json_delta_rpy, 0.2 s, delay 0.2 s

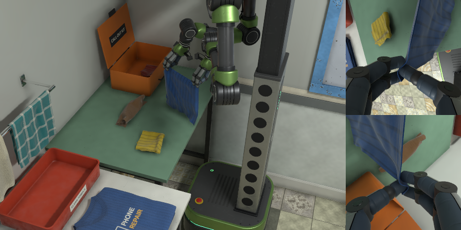R 392 19 239, 48 44 -76, 22 78 58, 0, tips 0 -5 142, 12 4 145, -12 4 145. L 203 114 239, 33 43 -84, -32 -78 -53, 0, tips 0 3 141, 12 -6 144, -12 -5 144. Base. Camera -290 1824 1401, 27 -75 -60, -94 -34 1

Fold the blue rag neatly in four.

{"right": {"position": {"x": 1.0, "y": 10.6, "z": 3.5}, "rotation": {"roll": -2.4, "pitch": -1.1, "yaw": 4.5}}, "left": {"position": {"x": -4.1, "y": -4.8, "z": 2.3}, "rotation": {"roll": -1.0, "pitch": -0.8, "yaw": 4.6}}}
